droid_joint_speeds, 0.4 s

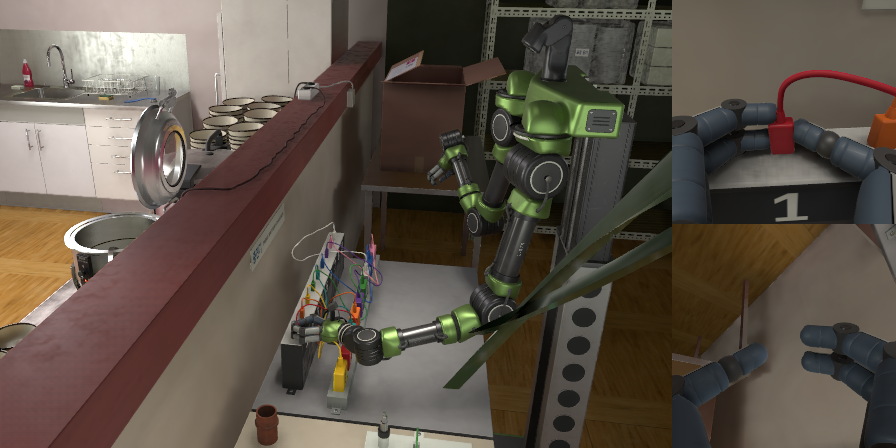R joints 62 12 123 -25 -97 -112, 307 -669 291, 39 -25 -88, 65 76 7, 25, tips 0 -22 130, 12 21 131, -12 20 131. L joints 19 4 77 90 -61 -13, 676 269 171, 100 -4 0, -4 -99 -11, 10, tips 0 13 127, 12 -13 129, -12 -15 130. Torso joints 697. Base. Camera 321 1699 1097, 15 -91 -39, -99 -17 1

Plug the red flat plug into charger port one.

[-0.01, 0.00, 0.00, -0.01, 0.00, 0.00, 0.80, 0.000, 0.000, 0.000, 0.000, 0.000, 0.000, 0.000, 0.000, 0.000, 0.00, 0.02, -0.09, 0.03, 0.00, -0.07, 1.00, 0.000, 0.000, 0.000, 0.000, 0.000, 0.000, 0.000, 0.000, 0.000, -0.001, 0.000, 0.000, 0.000]
